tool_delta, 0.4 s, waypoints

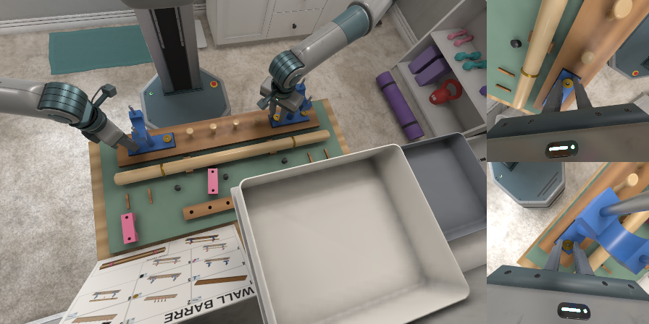R -289 706 274, 16 99 4, 76 -10 -64, 27. L 204 706 406, 17 99 4, -79 11 60, 27. Base. Camera 772, 11 95 30, 99 -11 0

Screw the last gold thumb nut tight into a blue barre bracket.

R500500501500500518473 L500500500500499505498 B500500500
